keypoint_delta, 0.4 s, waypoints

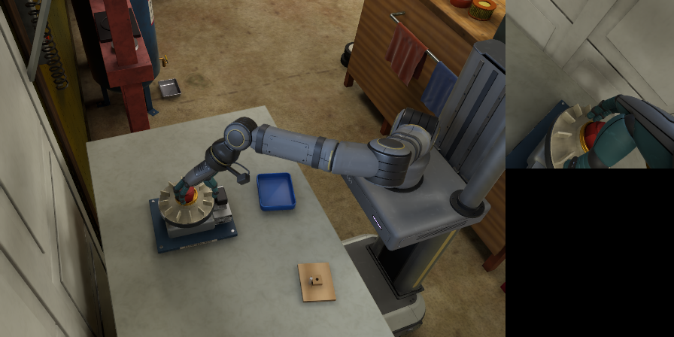R -95 876 659, 0 100 0, -97 0 -22, 67, tips 12 0 104, 18 78 105, 4 82 105. Base. Camera 1011, 3 76 65, 100 -4 0

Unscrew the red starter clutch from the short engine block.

R530500516495500499504501501i500500500m500494500 B500500500
